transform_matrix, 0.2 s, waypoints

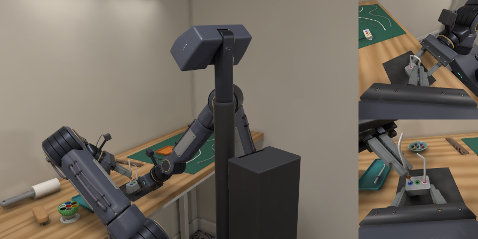R 470 23 25, 76 31 -58, 38 -93 0, 59. L 483 53 85, -26 -76 -60, -95 32 1, 4. Base. Camera -609 504 593, 82 -52 -25, -55 -84 -4
right matrix: 0.534 0.376 0.758 0.470 0.215 -0.927 0.309 0.023 0.818 -0.002 -0.575 0.025; gripper: 0.059
left matrix: -0.187 -0.946 -0.263 0.483 -0.568 0.323 -0.757 0.053 0.802 0.008 -0.598 0.085; gripper: 0.004
base: 0.000 0.000 0.000

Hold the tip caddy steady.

right matrix: 0.533 0.376 0.758 0.471 0.215 -0.927 0.308 0.023 0.818 -0.001 -0.575 0.025; gripper: 0.050
left matrix: -0.187 -0.946 -0.264 0.483 -0.567 0.323 -0.757 0.053 0.802 0.008 -0.597 0.082; gripper: 0.000
